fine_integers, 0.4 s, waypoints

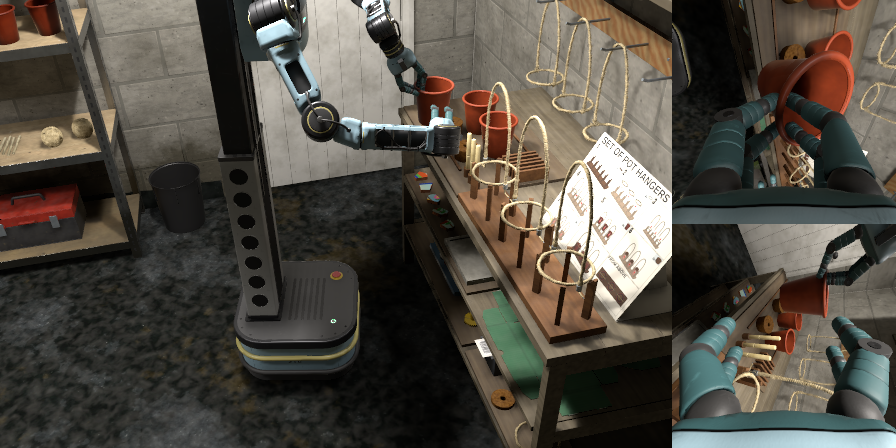R 475 -179 1012, -3 92 -38, 18 38 91, 100, tips 19 -58 131, 19 58 131, -19 58 131, -19 -58 131. L 433 49 1033, 47 8 -88, 87 14 47, 0, tips 19 7 131, 19 -10 131, -19 -9 131, -19 9 131. Base. Camera 339 -1859 1931, -8 81 -59, 100 5 -7
47526,-17863,101177,-1991,-25070,-16707,9974,1871,-5824,13094,1857,5771,13107,-1857,5833,13102,-1857,-5835,13110,43327,4851,103300,17993,21169,5392,27,1893,662,13144,1857,-985,13119,-1857,-878,13124,-1857,860,13098,0,0,0

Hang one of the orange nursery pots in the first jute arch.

47516,-17874,101181,-1992,-25078,-16696,10001,1868,-5839,13091,1857,5796,13102,-1857,5761,13087,-1857,-5764,13095,42463,2570,103144,18157,20992,5311,0,1898,64,12904,1857,-85,12778,-1857,-87,12797,-1857,153,12785,0,-19,-1
